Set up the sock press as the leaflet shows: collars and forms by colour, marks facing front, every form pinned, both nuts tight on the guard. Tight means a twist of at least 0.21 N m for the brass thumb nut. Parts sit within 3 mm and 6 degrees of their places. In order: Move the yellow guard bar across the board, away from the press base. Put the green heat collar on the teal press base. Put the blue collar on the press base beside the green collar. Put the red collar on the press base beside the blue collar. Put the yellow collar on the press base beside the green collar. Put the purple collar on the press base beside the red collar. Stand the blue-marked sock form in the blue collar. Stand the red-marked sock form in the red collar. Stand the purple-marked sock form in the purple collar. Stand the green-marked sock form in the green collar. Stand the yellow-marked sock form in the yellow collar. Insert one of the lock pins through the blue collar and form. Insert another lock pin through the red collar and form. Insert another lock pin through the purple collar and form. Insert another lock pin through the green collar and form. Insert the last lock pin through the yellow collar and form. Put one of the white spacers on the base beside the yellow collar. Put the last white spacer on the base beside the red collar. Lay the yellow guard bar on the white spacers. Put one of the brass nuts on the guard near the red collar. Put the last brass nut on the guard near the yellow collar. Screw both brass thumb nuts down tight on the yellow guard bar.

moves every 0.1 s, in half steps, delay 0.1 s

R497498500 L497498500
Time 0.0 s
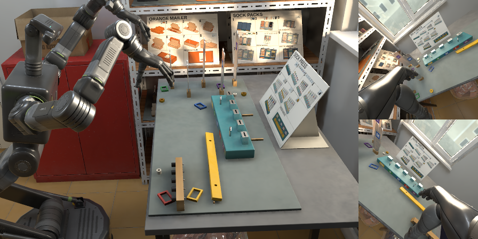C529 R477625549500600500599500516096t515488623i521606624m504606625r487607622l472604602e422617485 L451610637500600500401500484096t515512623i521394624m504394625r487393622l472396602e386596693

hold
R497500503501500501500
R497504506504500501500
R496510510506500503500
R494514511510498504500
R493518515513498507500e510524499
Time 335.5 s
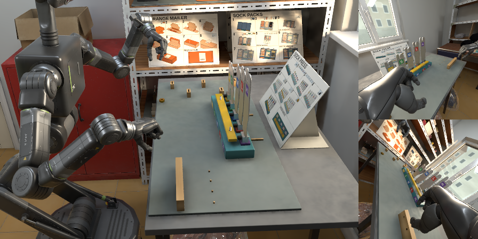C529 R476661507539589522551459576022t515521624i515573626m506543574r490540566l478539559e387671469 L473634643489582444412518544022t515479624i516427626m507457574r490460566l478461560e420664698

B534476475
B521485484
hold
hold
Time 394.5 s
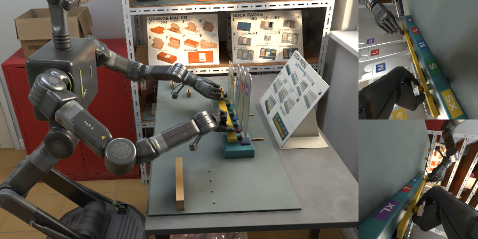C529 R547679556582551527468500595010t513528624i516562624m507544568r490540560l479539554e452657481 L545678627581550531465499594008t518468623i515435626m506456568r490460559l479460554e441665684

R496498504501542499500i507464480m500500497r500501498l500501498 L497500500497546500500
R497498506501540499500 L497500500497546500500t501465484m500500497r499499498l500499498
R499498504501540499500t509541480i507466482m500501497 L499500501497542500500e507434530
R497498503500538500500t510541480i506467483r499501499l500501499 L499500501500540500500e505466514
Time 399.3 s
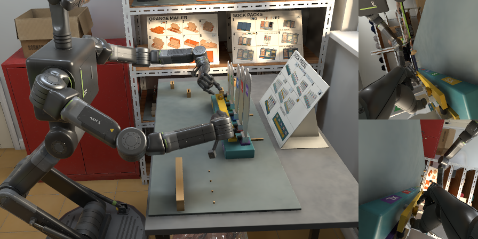C529 R547678555564550558433500574025t515519624i515575625m506543574r490540566l479539560e460653492 L540671631567550446562500578025t515481624i515425625m507456574r490460566l478461559e450648689

hold
Rt500501500
R500498500t500506500i500493500
R500498500t500512500i500488500
Rt500512500i501488500
R499500499t500505499i500495499
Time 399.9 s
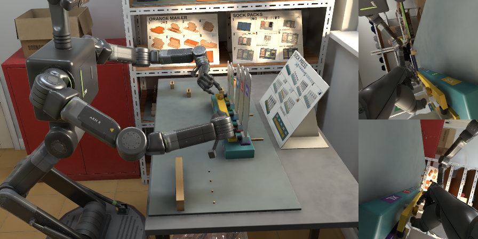C529 R547678555565550558433500575017t515525625i515569626m506543574r490540566l479539560e460653492 L540671631567550446562500578025t515481624i515425625m507456574r490460566l478461559e450648689

R499500499500502500500t502518494i503483494m500500498r500500498l500501498
R496500501499514501500t504533486i506468485m500500497r500500497l500500497
R494498503499530501500t506541480i508461479l501500497
R493498504500542500500m500500497r500500497l501500497
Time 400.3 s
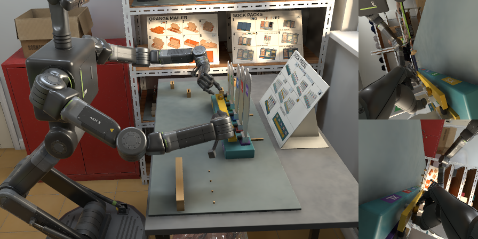C529 R547678555566550556435500576010t515529624i515564625m506544572r491540564l479539558e459653492 L540671631567550446562500578025t515481624i515425625m507456574r490460566l478461559e450648689

R494498503501544499500t507542478m500500497r500500497
R494498503501546499500m500500497l500500498
R496498501500546500500i507464481m500500497r499500497l500500498
R496498501499546499500e484496466
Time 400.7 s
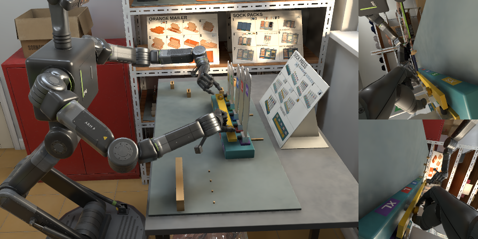C529 R547679556578551536458500591010t512527625i516562624m506544569r491540561l479539555e453659484 L540671631567550446562500578025t515481624i515425625m507456574r490460566l478461559e450648689

R490498501500544500500t509542478m500500497r500501497l500501498
R486498503500544500500
R486496505500544500500i507463480m500500497r500501498
R487496507499544499500t511541479m500501498r499501499l500501499
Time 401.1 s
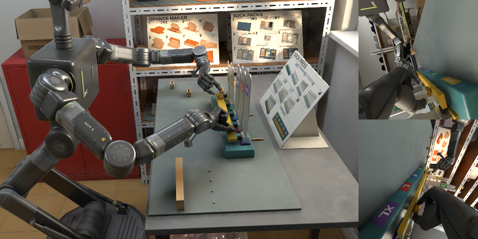C529 R548679556585551513485500599008t512530624i516563624m506544565r490541558l479540553e450658480 L540672631567550446562501578025t515481624i515425625m507456574r490460566l478461559e450648689

R487496507499546499500i507464481m500501498r499501499
R489496505499546499500t512541480i507465483r500501499l500501499
R491496506500548500500t510540480i506467483r500501499l500501499
R497496506500548500500t510539481i507467484r500501499
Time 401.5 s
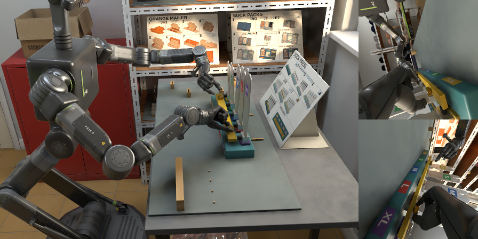C529 R547679556586550489513500599010t513529624i515563624m506545563r490542557l478541552e448666486 L540671631567550446562500578025t515481624i515425625m507456574r490460566l478461559e450648689

R497496506500548500500t510537482i506468485
R497496503499548499500t511537483i505470487
R494496506500548500500t507536484i506468485r500501500
R490498513499546501500t505534484i506466483
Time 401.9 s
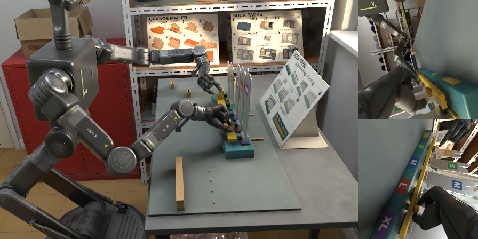C529 R548678556580550468537500593008t513531624i515563624m506545563r490543556l478542551e447674499 L540672631567550446562501578025t515481624i515425625m507456574r490460566l478461559e450648689

R490498513499544501500t506535483i507464481
R489496511499530501500
R489496508499516501500
Rt509536483i507466483
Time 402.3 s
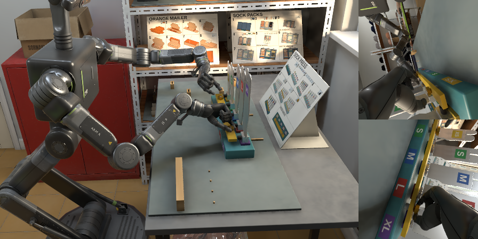C529 R548679556568550446562499578008t511531624i515563624m506545563r490543556l478542551e448676511 L540672631567550446562501578025t515481624i515425625m507456574r490460566l478461559e450648689

hold
hold
Rt505519494i503482494 L496488501500488494500t500495500i500505500
Rt499500500i500499500 L496478504499476490500
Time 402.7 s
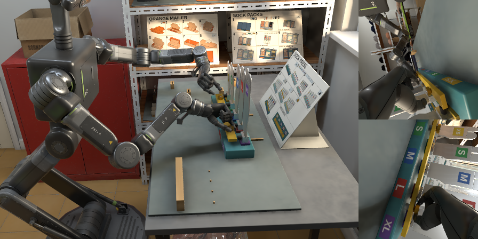C529 R548679556567550445564500577008t511530624i515563624m506545563r490543556l478542551e448676512 L540671631568550446562500578025t515481624i515426625m507456574r490460566l478461559e449648689

Rt500499500i500501500 L496466510496462484500t500495500i500505500
R490496507500502500500t500500499i500501500 L494460511495454483500t500496500i500505500
R496498501t501500499i500501499 L497458511493448482500t500496500i500505500
Rt500499500i500501500 L500458508492446480500t500496500i500505500e446470542
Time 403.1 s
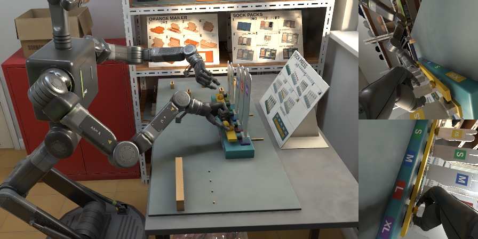C529 R547678557567550445564499577013t510527624i515566625m506545563r490543556l478542551e448676513 L540665634583542464540497591015t515475624i515432625m507456574r490460566l478461559e441647696

R500500497t502491500i500509500m500499504r500498503l500499503 L503460509493446479500t500496500i500505500
R499498499t504489500i500511500m500498507r500499503 L501460510495450480500t500496500i501505500
R487482507t504493500i500507500m500498507r500498507l501498506 L510464507495460483500t500496500i501505500e493444521
R473466518t503499500i500501500m500500506l500499503 L523470503496472487500t500496500i501505500
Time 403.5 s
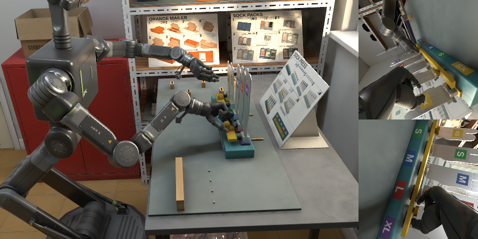C529 R547678557566550445564500577023t512520624i515573625m506543566r490542558l478541553e448676513 L541659637594532491511498599009t515471624i515437625m507456574r490460566l478461559e432640703

R452456525m500501505r500500504l500500503 L537482501496484493500t500495500i500505500
R433460523499500501500r500500502l500500502e499500499 L541492499t500495500i500505500
R404474516r500500502e485512484 L531496500t499495500i500505500
R378490510e466526480 Lt500495500i501505500
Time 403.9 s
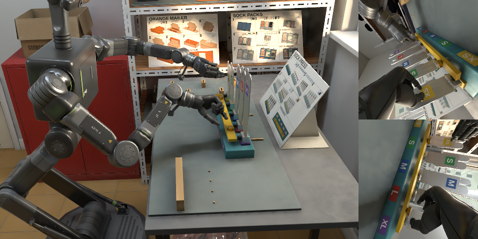C529 R537671562566550445564500577025t515519624i515575625m506543574r490541564l478540558e447677514 L549655638596526502497501600000t515464625i516444626m507456574r490460566l478461559e436636702

R366504505l501500501e449540485 L500496497t500495500i501505500
R367504504r500499501 Lt500495500
R388502503 Lt500496498i501506498
R412502502l500499501 Lt501488496i502512496m500500497r500500497l501500498
